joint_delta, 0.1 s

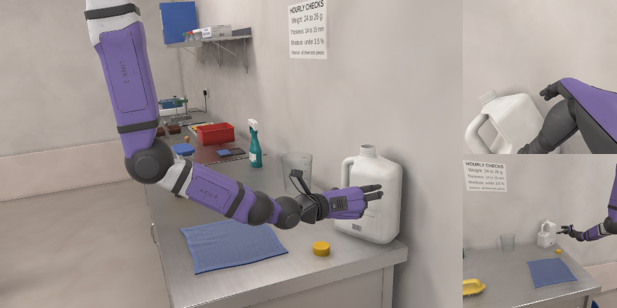R joints 11 -4 70 -17 18 64, 520 18 181, 73 63 -26, 68 -70 21, 93, tips 15 -10 122, 24 103 119, 6 105 123, -9 31 78, -18 33 70. Torso joints 594. Base. Camera -23 -741 579, 26 92 -29, 95 -30 -8

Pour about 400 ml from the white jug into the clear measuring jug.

R512531436480549571500t500500500i500500500m500500500r500500499l500500500 B500500500
